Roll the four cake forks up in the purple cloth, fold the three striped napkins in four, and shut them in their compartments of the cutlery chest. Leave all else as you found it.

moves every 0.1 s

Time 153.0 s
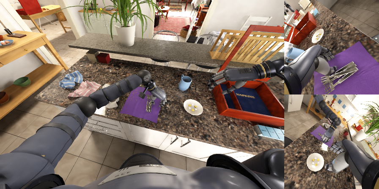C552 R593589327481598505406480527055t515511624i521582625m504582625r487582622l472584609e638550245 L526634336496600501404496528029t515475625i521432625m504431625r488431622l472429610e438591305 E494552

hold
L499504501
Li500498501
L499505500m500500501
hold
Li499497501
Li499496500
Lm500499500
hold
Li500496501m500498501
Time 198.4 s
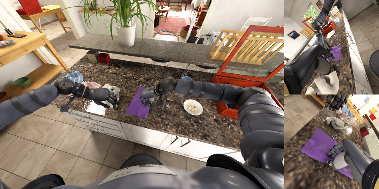C552 R508633338499600501406499534014t514529624i521558627m504556625r487551622l473553610e606576304 L457615321529596502405530493020t515471624i521436625m504436625r487436622l473433609e369570263 E494552

Rt502511498i499489497r501498500l500498500
Rm500498500r501498499
Ri499489497r500497499l500498500
Rt502512497m500497499l500498500
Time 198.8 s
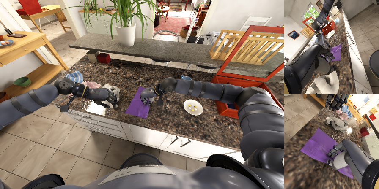C552 R508633338499600501406499534013t514528625i521557627m504555625r487550622l472551610e606576304 L457615321529596502405530493020t515471624i521436625m504436625r487436622l473433609e369570263 E494552

Rt502513497i499488496m500497499r500497500l500498500
Rm500497499
hold
Rt502514497
Rt502512497i499491497m500499499r500501500l499502500
R503505499t501504499i500502499m500508501r499511501l498511501
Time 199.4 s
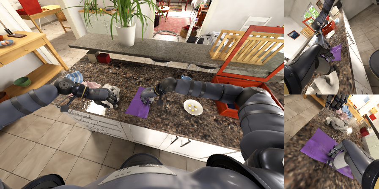C552 R508633338499600501406499534012t514528625i521557627m504554625r487549622l472550610e606576304 L457615321529596502405530493020t515471624i521436625m504436625r487436622l473433609e369570263 E494552

R503504499t501494499i500515500m500515500r499521500l499523501
R503503500t501491500i500516500m501515500r500522499l500521500
R503502500t501488500i500517498m501517500r501513499l501514499
Ri499513498m501514501r501508499l502507499
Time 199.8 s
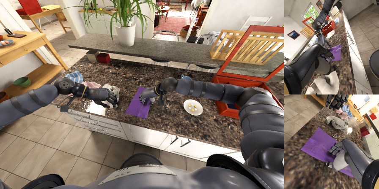C552 R508633338500600501406499534038t515520624i521574626m504572624r487571622l471573610e606576304 L457615321529596502405529493020t515471624i521436625m504436625r487436622l473433609e368570263 E494552

R501501499t500497500i500504499m500512501l501505499
Rt500501500i500499500m500502500
R501500499t500501500m499497500
R502500500r500501500
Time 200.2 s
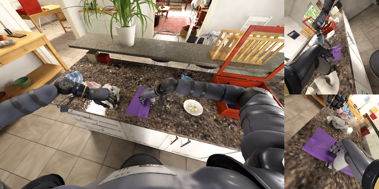C552 R509634337500600501406500534042t515519624i521575625m504577625r487574622l472577609e607576303 L457615321529596502405530493020t515471624i521436625m504436625r487436622l473433609e368570263 E494552

Rm500497500
R501500500
R501500499
R501500499
hold
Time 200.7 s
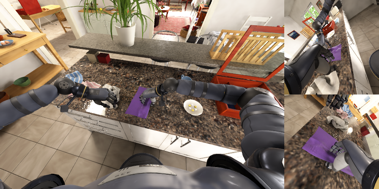C552 R509634337500600501406500534041t515519624i521575625m504575625r487575622l472577609e607576303 L457615321529596502405530493020t515471624i521436625m504436625r487436622l473433609e369570263 E494552

hold
R499494500m500499500
R498486501
R496477502
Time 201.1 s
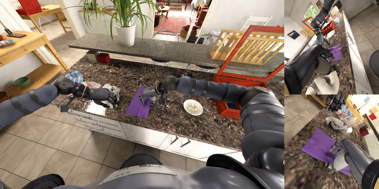C552 R509630338500600501406500534040t515519624i521575625m504574625r487575622l472577609e607575303 L457615321529596502405529493020t515471624i521436625m504436625r487436622l473433609e368570262 E494552

R495473503501501500500
R496477509500507501500
R497483515500513501500
R499487518500515500500
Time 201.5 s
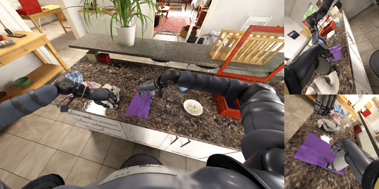C552 R507621342499600501411499546040t515519624i521575625m504574625r487575622l472577609e606572306 L457615321529596502405529493020t515471624i521436625m504436625r487436622l473433609e369570263 E494552

R499488519500516500500e493493507
R499489519500516500500
R499489519500516499500
R499489519499516499500
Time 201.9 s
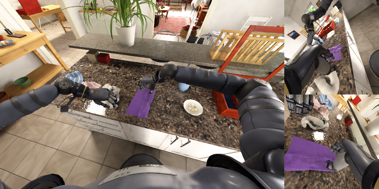C552 R507615351500600501425499566040t515519624i521575625m504574625r487575622l472577609e603569309 L457615321529596502405529493020t515471624i521436625m504436625r487436622l473433609e369570263 E494552

R499489519499515500500
R499489519500515500500
R499489519500516500500
R499489518500516500500
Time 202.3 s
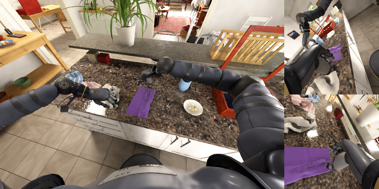C552 R507611359499600500442500582040t515519624i521575625m504574625r487575622l472577609e598568312 L457615321529596502405529493020t515471624i521436625m504436625r487436622l473433609e368570262 E494552

R499489518500515500500
R499491515500512500500
R499494510500509499500
R500497505
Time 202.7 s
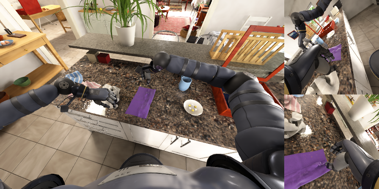C552 R506607365500600500457500590040t515519624i521575625m504574625r487575622l472577609e594567315 L457615321529596502405529493020t515471624i521436625m504436625r487436622l473433609e369570262 E494552

R500499501
hold
hold
R499501501500503500500t500501500r500497500l500497500 L503499501500496501500t500507500i500493500m500493500r500493500l500493500
R497503502500507500500t500506500i500498500m500499500 L506497502499493503500
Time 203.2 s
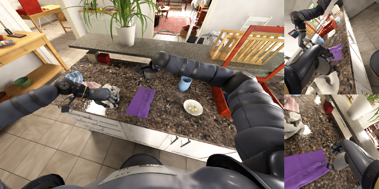C552 R506608365500600500460501591040t515519624i521575625m504574625r487574622l472575609e593567315 L458615322528596503405528489026t515474624i521433625m504433625r487432622l473430610e368570262 E494552

R495505503500511500500t500501500i500500501m499500500 L509496503498489504500
R494506504501514500500t500505500i500498500m500499500e487501506 L512495504498485505500
R493507504501515500500t499500500i500498500m500498500 L513494504498484506500
R493506504501515500500t500503499m500499500 L513494504498484506500
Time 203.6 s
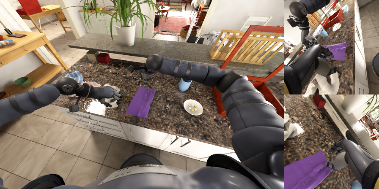C552 R503610367500600500479500598034t515523624i521572625m504573625r487572622l472574609e587567318 L463612323519598505407520469034t515478624i521429625m504429625r487429622l473427609e369567265 E494552

R493506504500515500500t500499500m500498500 L514494504498484505500
R493507505500515500500 L514494504498484505500e506491516
R493507505500515500500 L513496504498484506500
R493506504501515500500 L513497505498484506500
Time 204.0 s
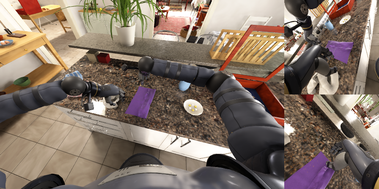C552 R500613369500600500502500600034t515523624i521572625m504571625r487572622l472574609e579570320 L468610325510599505416511447034t515478624i521429625m504429625r487429622l473427609e372563272 E494552

R493506504501515500500 L515503504498483504500
R494507504500515499500 L516509503498483503500
R494507504500515499500 L516514502497483503500
R493508504500514500500e480501503 L515515502497483503500
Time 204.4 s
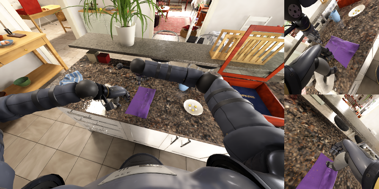C552 R498616371500600501525499597034t515523624i521572625m504571625r487572622l472574609e570572322 L475615326503600503431505427034t515478624i521429625m504429625r487429622l473427609e378567281 E494552

R494514504500512500500 L515517502497483502500
R496520503500509500500 L514519501498485502500
R499526501 L510525501499490502500
R500527500501501500500 L505529501
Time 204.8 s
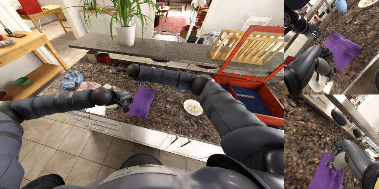C552 R496625372500600501535499594034t515523624i521572625m504571625r487572622l472574609e564575322 L479625327500600501446501416034t515478624i521429625m504429625r487429622l473427609e386574288 E494552

R500524499 L501526500
R499517499 L500519499
R500508500500500500500 L500510499
hold
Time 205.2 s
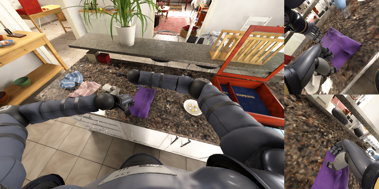C552 R496631372500600501535499594034t515523624i521572625m504571625r487572622l472574609e564579321 L480631327500600501446501416034t515478624i521429625m504429625r487429622l473427609e387579287 E494552

hold
hold
R500501500 L500501500
R499502500
R499503499 L500503500
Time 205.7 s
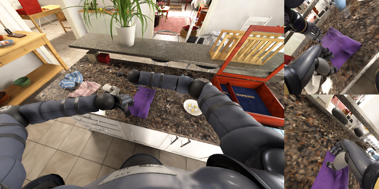C552 R496632372500600501535499594034t515523624i521572625m504571625r487572622l472574609e564580321 L480632327500600501446501416034t515478624i521429625m504429625r487429622l473427609e387579287 E494552

R499503500 L500503500
R499503500 L500504500
R500503500 L500504500
R500503500 L500503500500500499500
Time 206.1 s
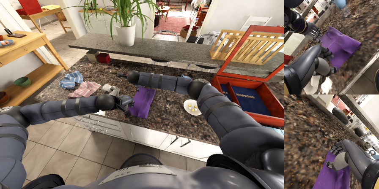C552 R496633372500600501535499594034t515523624i521572625m504571625r487572622l472574609e563580320 L479633327500600501446501416034t515478624i521429625m504429625r487429622l473427609e387580286 E494552

R500502500
L500500500
hold
hold
R500501500 L500501500
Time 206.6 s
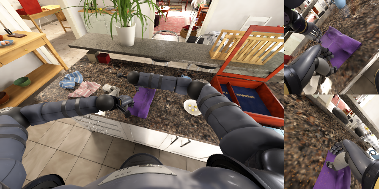C552 R496634372500600501535499594034t515523624i521572625m504571625r487572622l472574609e563581320 L480634327501600501446501416034t515478624i521429625m504429625r487429622l473427609e387580286 E494552

R500502500 L500502500
R500503500 L500502500
R500504500 L500502500
L500503500
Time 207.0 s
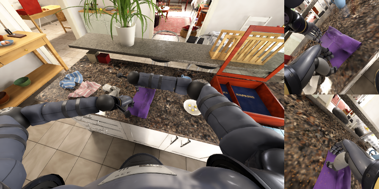C551 R495634372500600501535499594034t515523624i521572625m504571625r487572622l472574609e563581321 L479634327501600501446501416034t515477624i521429625m504429625r487429622l473427609e387581286 E494552

R500504500499500500500
R500505500 L500504501
Ri500499500
Rt500499501
hold
Rm500500501 Lt501500501
hold
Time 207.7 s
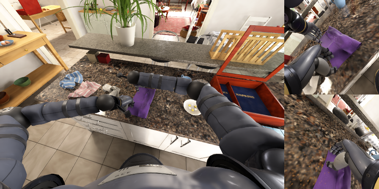C551 R495634372500600501535499594032t515523625i521571625m504571625r487572622l472574609e563581321 L480634328501600501446501416034t515478624i521429625m504429625r487429622l473427609e387581287 E494552

hold
Rt500505500i500495500m500495500r500495500l500495500 Lt500495500i500505500m500505500r500506500l500504500
L500504501t500494500
Rt500506500m500495500r500495500l500495500 Lm500505500r500506500l500504500
R501506500t501506500i500495500m500495500r500495500l500495500 L500503502t501494500i500505500m500505500r500506499l500505500
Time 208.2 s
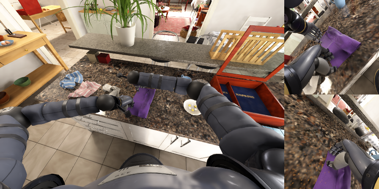C551 R495634372500600501535499594026t514526625i521566625m504566625r487567622l472569609e563581321 L480634328501600501446501416026t514475625i521433625m504434625r487434622l473430609e388581287 E494552

Rt501506500m500495500r500495500l500495500 Lt501494500i500505500m500505500r500506500l500505500
Rt501506500i500495500m500495500r500495500l500495500 Lt501494500i500505500m500505500r500506500l500506500
R502505502t501508499i500495500m500495500r500495500l500495500 Lt501494500i500505500m500505500r500505500l500506500
Rt501508499i500495500m500495500r500495500l500495500 Lt500493499i500505500m500505500r500506500l500506500
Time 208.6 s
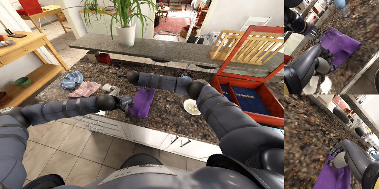C551 R495634372500600500535500594017t514529625i521561625m504561625r487561622l472563609e563581321 L480634328501600501446501416015t515470625i521439625m504439625r487441622l472437610e387581287 E494552

Rt501508499i500495500m500495500r500495500l500495500 Lt500493499i500505500m500505500r500506500l500506500
Rt500506500i500495500m500495500r500495500l501495500 Lt500494500i500505500m500505500r500506500l500506500
R501506501t500506500i500495500m500495500r500495500l501495500 Lt500496500i500505500m500505500r500506500l500506500
Rt500507500i500495500m500495500r500495500l500495500 Lt500496500i500506500m500505500r500506500l500506500
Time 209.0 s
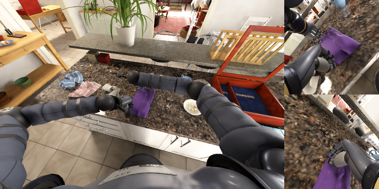C551 R495634372500600501535500594006t514534625i521555626m504554626r487555622l473557609e563581321 L480634328501600501446501416003t515463625i521445626m504445626r487448622l472444610e387581287 E494552

R502506502t501508499i500494500m500494500r500494500l500495500 L499504501t500494500i500506500m500505500l500506500
Rt501509499i500494499m500494500r500494500l500495500 L500505502i500506499m500505500l501505499
Rt501511499i500494499r500495500l500495500 Lt500494500i500505499m500506500
R502506502t501508498i500498499m500499499 Lt501493499
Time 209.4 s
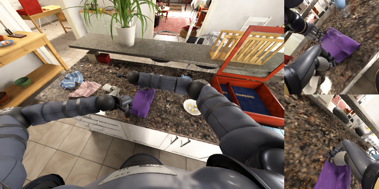C551 R495634372500600501535500594000t514537626i521551626m504549626r487548622l472551609e563581321 L480634328501600501446502416000t514460625i521450626m504451626r487452622l473451609e387581287 E494552

R502506502t501511496i499495498m500497498 L499505502t501494499m500501499
Rt501516495i499493498m500495498 Lt501491497i499506498m500502498
Rt502518494i499493497 Lt502487495i499508497m500503498
hold
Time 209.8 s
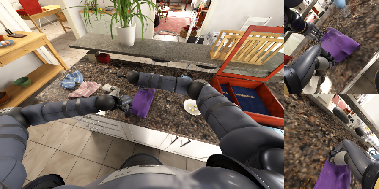C551 R495634372500600501535500594000t514537626i521550626m503548626r487547622l472549609e563581321 L480634328501600501446502416000t514458625i522450626m504452625r487453622l473451609e387581287 E494552

hold
R502506501i499492497 Li498508497
L500504502
L500505502
R501506500
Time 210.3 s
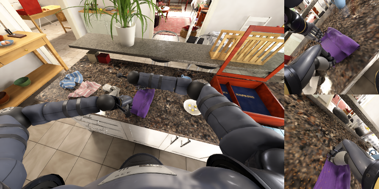C551 R495634372500600501535499594000t515538626i521551626m503548626r487547622l472549609e563581321 L480634328501600501446502416000t514457624i521450625m504453625r487453622l473451609e388581287 E494552

L500505503
R501506500
R501507499
L499504503
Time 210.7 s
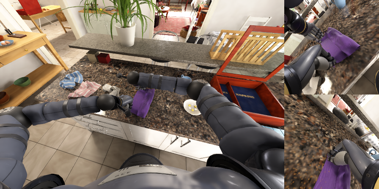C551 R495634372500600501535499594000t515539625i522551626m503548626r487547622l472549609e563581321 L480634328501600501446502416000t514457624i521451625m504454625r487453622l473451609e388581287 E494552

R501507499
Rt501515495 L500505503
R501507498
hold
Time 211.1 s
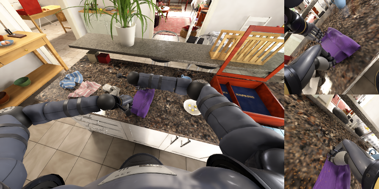C551 R495634371500600501535499594000t515539625i522551626m503548626r487547622l472549609e563581321 L480634329501600501446502416000t514457624i521450625m504454625r487453622l473451609e388581287 E494552

L499505503
R500507499
R500507498 L500505503
hold
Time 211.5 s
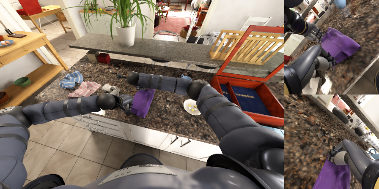C551 R495634371500600501535499594000t515539625i522551626m503548626r487547622l472549609e563581321 L480634329501600501446501416000t514457624i521450625m504454625r487453622l473451609e388581288 E494552

hold
R501508499 L499505502
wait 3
Rt502522492i498488495m501494497 Lt503482493i499511495m501503498
Rt504531486i498483492m502492495 Lt505473488i498516493m501506497
Rt504533485i498482492 Lt505472486i498517492m501506496
R501507500 L499504502
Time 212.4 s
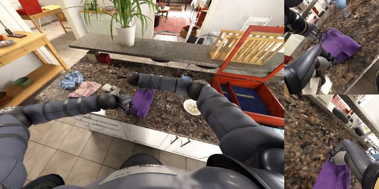C551 R495634371500600501535499594000t515540625i520552626m505549626r487547622l472549609e563582321 L480634330501600501446502416000t514455624i522451625m504453625r487453622l473451609e388581288 E494552

Ri499481492m500490495 L499503502
R500505501 L499502502
R500504500 L499501501
R501503500m500490495 L500499501
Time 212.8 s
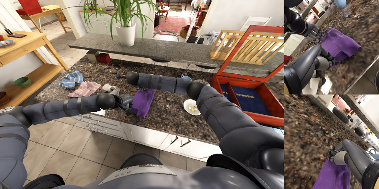C552 R495634370500600501535499594000t515540625i522551626m504549626r487547622l472549609e563581320 L480634329501600501446501416000t514454623i521449626m505453625r487453622l473451609e388581287 E494552

R502501500 L501497501
R503499499 L502496500
R503496499 L502495499
R502494500 L502494499
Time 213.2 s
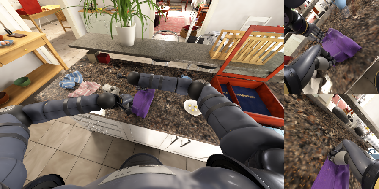C552 R496633370500600500535499594000t514541625i522551626m502547625r487547622l472549609e564581320 L481633329501600501446501416000t514454623i521449626m505453625r487453622l473451609e388580287 E494552

R502493500 L502494500
R502493499 L502494500
R502493499 L503493499
R502494500 L503493499
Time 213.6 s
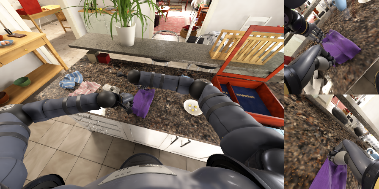C552 R497630369500600501535499594000t514542625i522551626m502547626r487547622l472549609e565580320 L482630329501600501446501416000t514454623i521449626m505453625r487453622l473451609e389579288 E494552

R502496500
hold
hold
hold
hold
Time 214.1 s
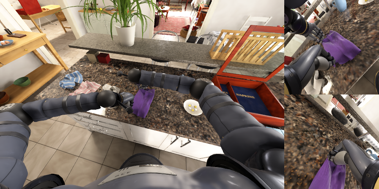C552 R497629369500600501535499594000t514542625i522551626m502547626r487547622l472549609e566580320 L482629329501600501446501416000t514454623i521449626m505453625r487453622l473451609e389579289 E494552

hold
R502498499 L502498499
R504496498 L504495499
R506493498 L506492498
R508491498 L507491497
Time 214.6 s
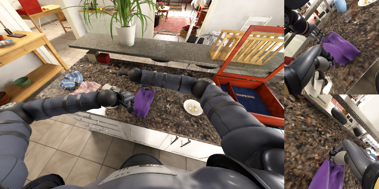C552 R499627369500600501535499594000t514542625i522551626m502547626r487547622l472549609e568579320 L484627328501600501446501416000t514454623i521449626m505453625r487453622l473451609e390579290 E494552

R509490498 L508491497
R509491497 L508491497500499501500
R509492497 L509491498
R510492497 L510492498
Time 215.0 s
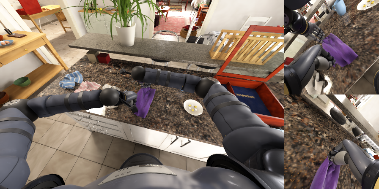C552 R502624368500600501535499594000t514542625i522551626m502547626r487547622l472549609e572578320 L487623327500600501446501416000t514454623i521449626m505453625r487453622l473451609e393578293 E494552

R511492497 L511493497
R510492497 L511493496
R511493497e512494499 L511493496
R511494497 L511494497
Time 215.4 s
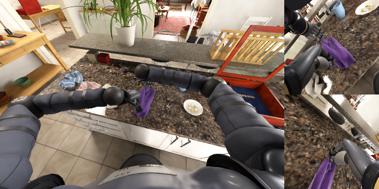C552 R507620366500600501535499594000t514542625i522551626m502547626r487547622l472549609e576576319 L492620326500600501446501416000t514454623i521449626m505453625r487453622l473451609e398577296 E494552

R512495497 L511495497
R512496497 L511496497e510497508
R512496497 L512497497e511497508
R512497496 L513498497
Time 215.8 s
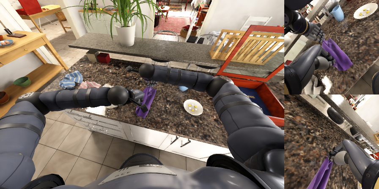C552 R512618365500600501535499594000t514542625i522551626m502547626r487547622l472549609e581575318 L497618324500600501446501416000t514454623i521449626m505453625r487453622l473451609e402577300 E494552

R512498496 L513499496
R513500496 L512500496
R513501497 L512502497
R512503497 L512503497
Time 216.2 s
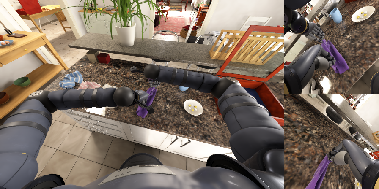C552 R518618364500600501535499594000t514542625i522551626m502547626r487547622l472549609e587575316 L502618323500600501446501416000t514454623i521449626m505453625r487453622l473451609e408578303 E494552

R512503496 L512503496
R512504496 L512503496
R512504497 L511504497
R511505497 L511505497
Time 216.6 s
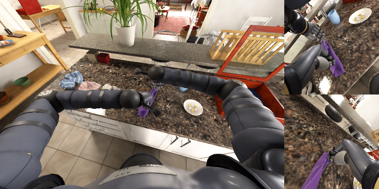C552 R523620362500600501535499594000t514542625i522551626m502547626r487547622l472549609e592575314 L507620321500600501446501416000t514454623i521449626m505453625r487453622l473451609e413580304 E494552

R511507497 L511507497
R510507497 L510507497
R508506498e509498496 L508506498
R506504499 L506504498
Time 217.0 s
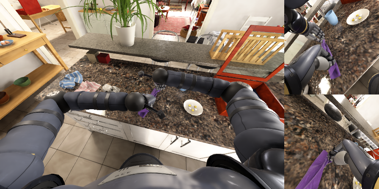C552 R527623361500600500535500594000t514542625i522551626m502547626r487547622l472549609e595576311 L511622320500600501446501416000t514454623i521449626m505453625r487453622l473451609e417582305 E494552

hold
hold
R500500499
L500500500
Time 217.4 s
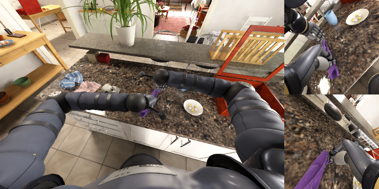C552 R528623361500600501535499594000t514542625i522551626m502547626r487547622l472549609e596575311 L512623320500600501446501416000t514454623i521449626m505453625r487453622l473451609e418582305 E494552

hold
hold
R501501500 L501501499
R502502500 L502502499
R504504499501500499500 L504504498
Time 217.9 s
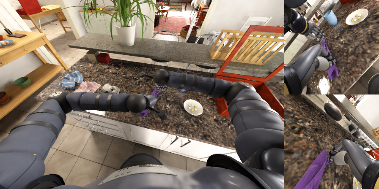C552 R528624361500600501535499594000t514542625i522551626m502547626r487547622l472549609e597576311 L513624320500600501446501416000t514454623i521449626m505453625r487453622l473451609e418583305 E494552

R506505499 L506505498500501499500
R507506499 L506506498
R507506499 L505506497
R506506498 L505506497e505501501
